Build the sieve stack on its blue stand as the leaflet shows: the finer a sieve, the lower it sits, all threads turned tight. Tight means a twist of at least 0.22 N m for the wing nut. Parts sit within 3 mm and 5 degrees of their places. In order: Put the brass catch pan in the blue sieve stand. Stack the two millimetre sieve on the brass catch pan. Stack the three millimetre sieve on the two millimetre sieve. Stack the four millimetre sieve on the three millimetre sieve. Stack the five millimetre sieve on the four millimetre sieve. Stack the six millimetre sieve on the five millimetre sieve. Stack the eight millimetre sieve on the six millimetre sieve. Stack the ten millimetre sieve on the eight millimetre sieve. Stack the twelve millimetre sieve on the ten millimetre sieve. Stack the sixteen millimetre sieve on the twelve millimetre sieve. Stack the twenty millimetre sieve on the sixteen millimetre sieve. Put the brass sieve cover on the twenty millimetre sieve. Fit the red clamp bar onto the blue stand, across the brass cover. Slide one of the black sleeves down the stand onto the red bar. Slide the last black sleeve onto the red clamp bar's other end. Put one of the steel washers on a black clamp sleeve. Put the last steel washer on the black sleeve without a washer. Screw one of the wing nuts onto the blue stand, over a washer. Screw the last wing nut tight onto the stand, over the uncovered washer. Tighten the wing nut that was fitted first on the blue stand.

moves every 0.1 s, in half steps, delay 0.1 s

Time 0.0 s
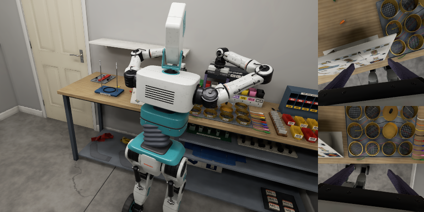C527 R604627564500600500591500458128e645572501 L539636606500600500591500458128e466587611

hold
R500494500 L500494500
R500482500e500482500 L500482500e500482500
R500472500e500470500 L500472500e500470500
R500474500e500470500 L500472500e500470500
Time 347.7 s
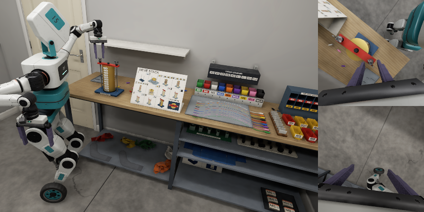C527 R351679459500600500400500499128e276618462 L381610664500600500415500447046e321566703

L499500498500492500475
hold
hold
hold
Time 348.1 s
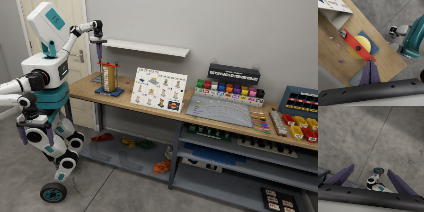C527 R351679459500600500400500499128e276618462 L381610664500600500422500438003e320566703

hold
L500500500500546500500
L500500500500594500500
L500500500500610500500
L500500500500610500500
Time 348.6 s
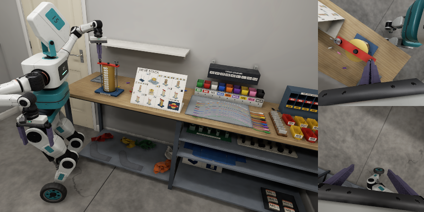C527 R351679459500600500400500499128e276618462 L381611664500600500405500468003e322568704

L500500500500610500500e514518507
L500500500500610500500
L500500500500610500500
L500500500500612500500e514514507
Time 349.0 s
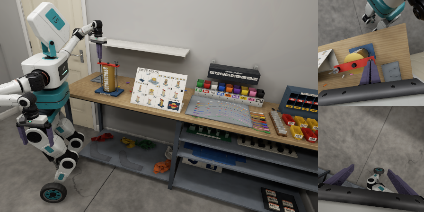C527 R351679459500600500400500499128e276619462 L381611664500600500418500557003e327574706

L500500500500612500500
L500500500500610500500e503502501
L500500500500610500500e496498498
L500500500500610500500e496496498
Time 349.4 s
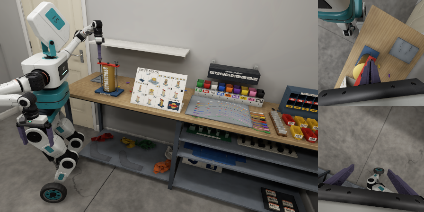C527 R351679459500600500400500499128e276618462 L381611664500600500477500597003e328575707

L500500500500612500500e502500499
L500500500500612500500e500498500
L500500500501612502500e502500499
L500500500500610500500e499498498
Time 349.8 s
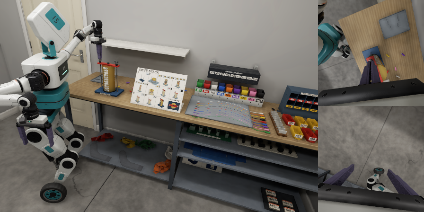C527 R351679459500600500400500499128e276618462 L381611664500600500556500583003e328575707

L500500500501610502500e502500499
L500500500501612502500e500498500
L500500500500612500500
L500500500500610500500e500500500
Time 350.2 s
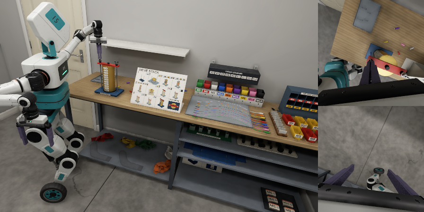C527 R351679459500600500400500499128e276618462 L381611664500600500599500514003e328575707

L500498500501610502500e499498498
L500498500500610500500e499496498
L500498500500612500500e500500500
L500498500500612500500e499498498
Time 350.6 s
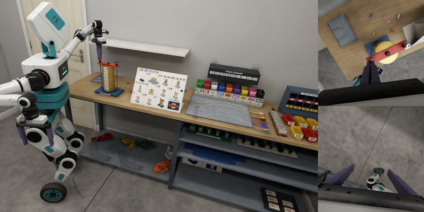C527 R351679459500600500400500499128e276618462 L381611664500600500577500436003e328575707

L500498500500610500500e502500499
L500498500500610500500
L500498500500612500500e515514504
L500498500500606500540
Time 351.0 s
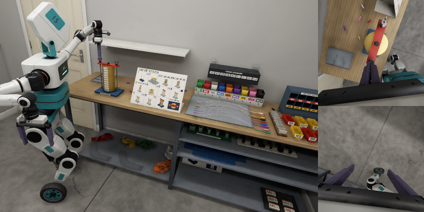C527 R351679459500600500400500499128e276618462 L381611664500600500505500400003e329576707

L500498500500580500540e507506500
L500498500500550500540
L500498500500524500540
L500500500500508500527
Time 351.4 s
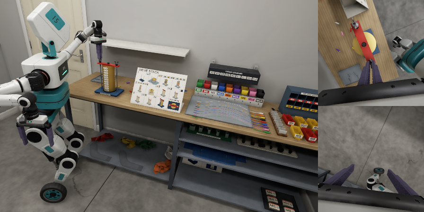C527 R351679459500600500400500499128e276618462 L381611664500600500447500415019e330578708

hold
hold
hold
hold
L500500500501454502500e493490497
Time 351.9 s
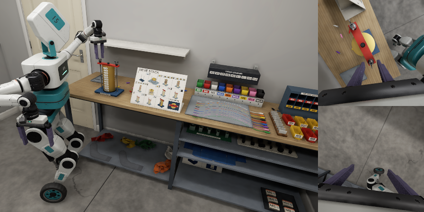C527 R351679459500600500400500499128e276618462 L381610664500600500444500417046e331578708

L500500500500406500500
L500500500500390500500e484482494
L500500500500390500500
L500500500500390500500
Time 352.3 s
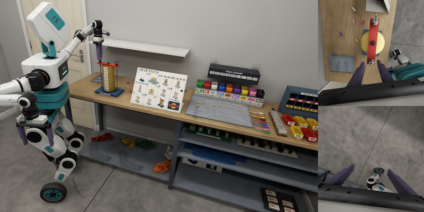C527 R351679459500600500400500499128e276618462 L381611664500600500506500400046e328576707

L500500500500390500500e484482494
L500500500500390500500
L500498500500388500500e483480492
L500500500500388500500
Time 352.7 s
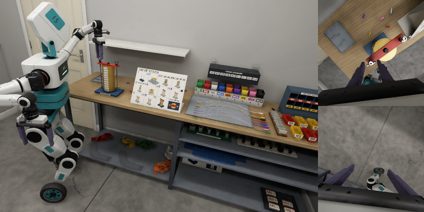C527 R351679459500600500400500499128e276618462 L381611664500600500578500437046e325572706

L500500500500390500500e482480490
L500500500500390500500
L500500500500390500500e493494497
L500500500502390499500e501502502
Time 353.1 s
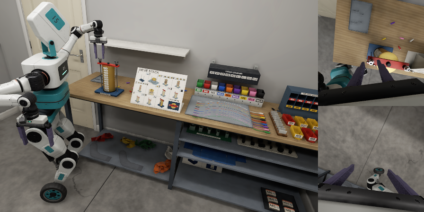C527 R351679459500600500400500499128e276618462 L381611664500600500599500515046e322568704

L500500500502390499500
L500500500500390500500e497500499
L500500500500390500500
L500500500500388500500e502504503
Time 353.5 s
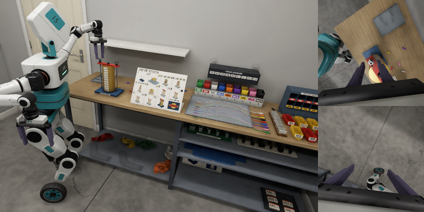C527 R351679459500600500400500499128e276618462 L381611664500600500556500583046e322567703

L500498500500388500500
L500500500500390500500e501504502
L500500500502390499500
L500500500500390500500e498500501
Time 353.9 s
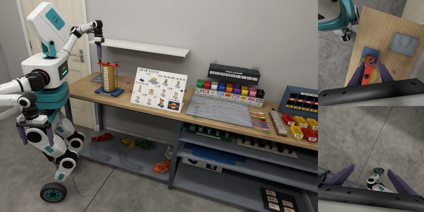C527 R351679459500600500400500499128e276618462 L381611664500600500476500597046e322568703

L500500500500390500500e502504503
L500502500500388500500
L500500500500388500500e501502502
L499498498500390500500
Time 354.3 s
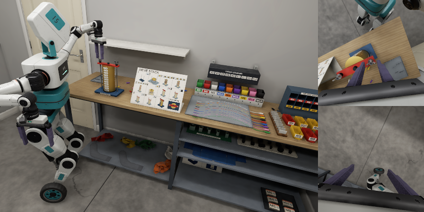C527 R351679459500600500400500499128e276618462 L381611664500600500412500547046e321567703

L501500502500390500500e503500501
L500500500500390500500
L500502500500394500460
L500500500501420502460
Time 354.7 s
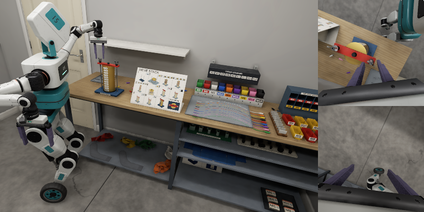C527 R351679459500600500400500499128e276618462 L381611664500600500406500467046e321567703

L500502500500450500460
L500502500500476500460
L498500501500494500477
L500500500500500500500
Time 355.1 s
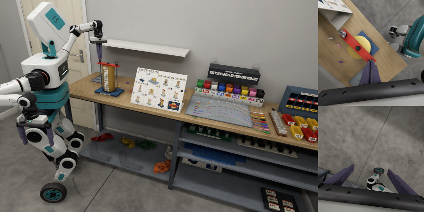C527 R351679459500600500400500499128e276618462 L381611664500600500422500438003e320565702

hold
hold
hold
L500500500500546500500
L500500500500592500500
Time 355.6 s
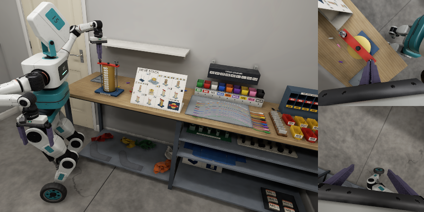C527 R351679459500600500400500499128e276618462 L381611664500600500419500441003e320565702

L500500500500610500500
L500500500500610500500e515518509
L500500500500610500500
L500500500500612500500
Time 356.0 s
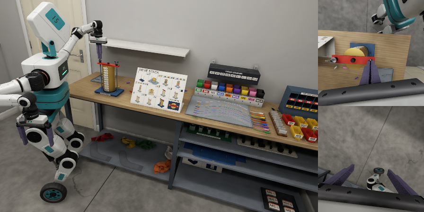C527 R351679459500600500400500499128e276618462 L381611664500600500404500529003e324571705

L500500500500612500500e514516507
L500500500500610500500
L500500500500610500500
L500498500500610500500e511512505
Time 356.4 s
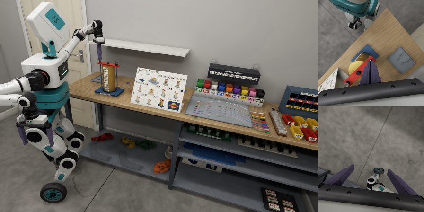C527 R351679459500600500400500499128e276618462 L381611664500600500448500585003e327573706

L500498500500610500500e500500500
L500498500500612500500e499498498
L500498500500612500500e499498498
L500498500498612501500e500500500
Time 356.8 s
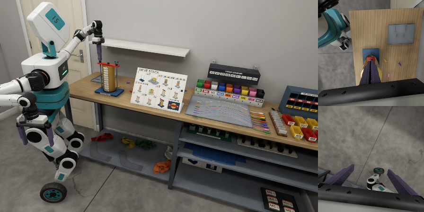C527 R351679459500600500400500499128e276618462 L381611664500600500528500596003e328575707

L500498500500610500500e499498498
L500498500500610500500
L500498500500612500500e502498499
L500498500500612500500
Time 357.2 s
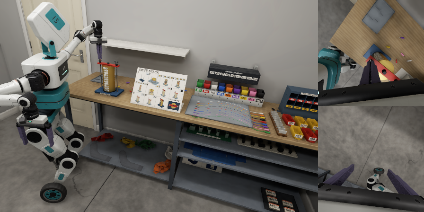C527 R351679459500600500400500499128e276619462 L381611664500600500590500544003e328576707

L500498500500610500500e499496498
L500498500500610500500e499496498
L500498500500610500500e496494498
L500498500500612500500
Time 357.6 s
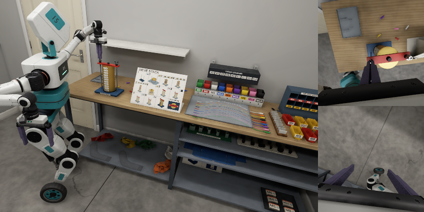C527 R351679459500600500400500499128e276618462 L381611664500600500593500463003e328575707

L500498500500612500500e501498497
L500498500500612500500e499496498
L500498500500610500500e499498498
L500498500500610500500e502500499
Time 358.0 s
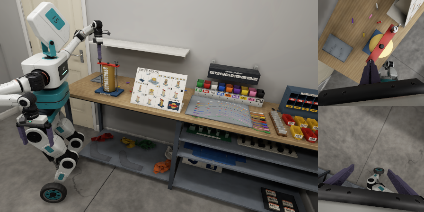C527 R351679459500600500400500499128e276618462 L381611664500600500535500406003e328575707

L500498500500610500500
L500498500500606500540e512512504
L500498500500580500540
L500498500502550499540
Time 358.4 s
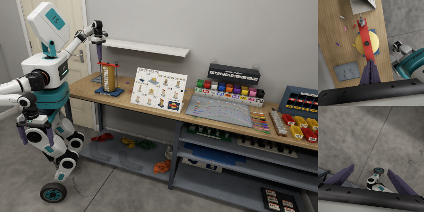C527 R351679459500600500400500499128e276618462 L381611664500600500458500409003e329577708

L500498500500524500540
L500498500500508500540
L498500501500502500522
hold
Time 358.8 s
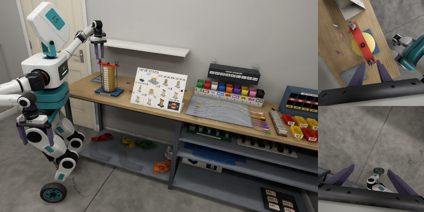C527 R351679459500600500400500499128e276618462 L381611664500600500444500417046e330578708

hold
hold
L500500500500452500500
L500500500500406500500e487482494
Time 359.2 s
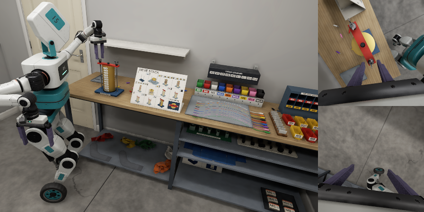C527 R351679459500600500400500499128e276618462 L381611664500600500447500415046e330578708

L500500500500390500500
L500500500500390500500
L502500499500390500500e486482493
L502500499500390500500
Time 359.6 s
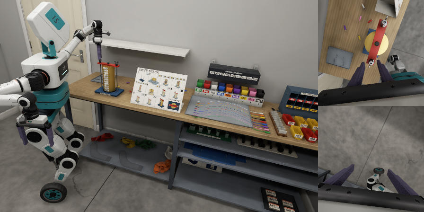C527 R351679459500600500400500499128e276618462 L381611664500600500526500404046e328575707

L499498498500390500500e482480490
L500500500500390500500
L500500500500390500500e485480491
L500500500500390500500
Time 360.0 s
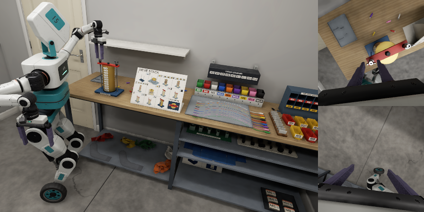C527 R351679459500600500400500499128e276618462 L381611664500600500589500454046e324571705

L500500500500388500500
L500500500500388500500e492494496
L500500500500390500500e501504502
L500500500502390499500
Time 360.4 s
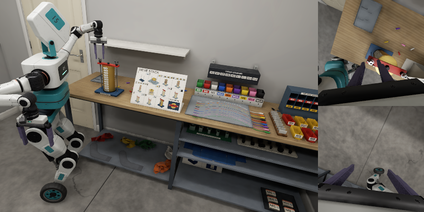C527 R351679459500600500400500499128e276618462 L381611664500600500589500545046e322568704

L500500500502390499500e498500501
L500498500500390500500
L500500500500390500500e499502503
L500500500500388500500e502506503
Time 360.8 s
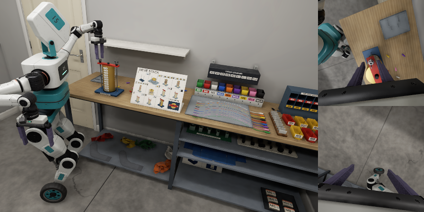C527 R351679459500600500400500499128e276618462 L381611664500600500537500593046e322567703

L500500500500388500500
L500500500500390500500e497500499
L500500500502390499500
L500500500500390500500e502502503
